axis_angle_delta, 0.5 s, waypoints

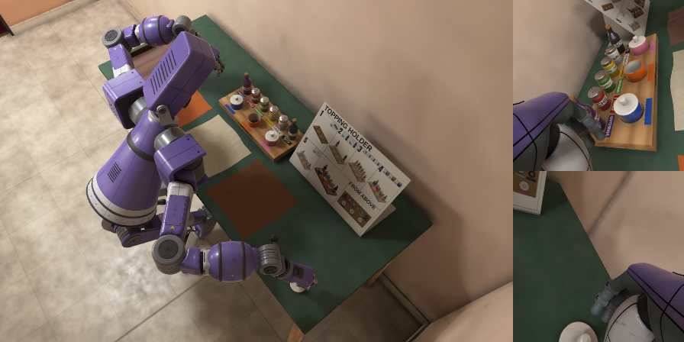R 189 -672 57, 0 0 -100, 68 -73 0, 41, tips 15 19 124, 24 75 125, 6 75 125, -10 41 66. L 453 239 148, 0 0 -100, -61 80 -1, 52, tips 15 -13 124, 24 -80 125, 6 -80 126, -10 -40 66. Base. Camera -140 -892 1367, 31 42 -85, 80 -60 -1

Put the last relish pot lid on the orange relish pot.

right position: -0.1 -0.1 -1.0; rotation: -0.31 0.57 0.76 0.1; gripper: 3.0; thumb: 0.0 0.6 0.0; index: 0.0 -0.4 0.0; middle: 0.0 -0.6 0.0; ring: 0.0 0.0 0.0
left position: 0.0 0.0 0.0; gripper: 5.2; thumb: 0.0 -0.1 0.0; index: 0.0 0.0 0.0; middle: 0.0 0.0 0.0; ring: 0.0 0.0 0.0
base: 0.0 0.0 0.0
